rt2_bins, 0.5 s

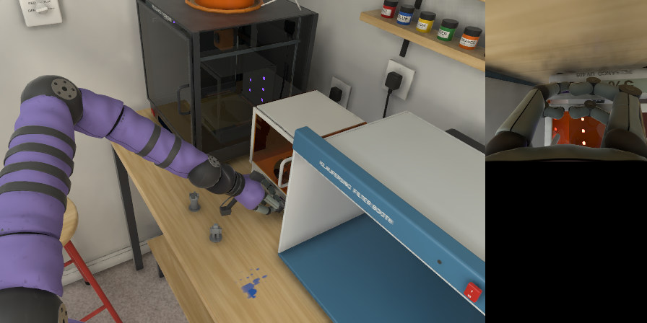R 631 -250 35, 44 -65 -62, 82 57 0, 0, tips 0 0 147, 18 11 108, -18 11 109, -18 -11 109. Camera -127 -309 742, 78 16 -61, 24 -97 5

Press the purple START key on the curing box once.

0 122 134 132 128 128 128 255 128 128 128 128 128 128 128 128 128 128 128 128
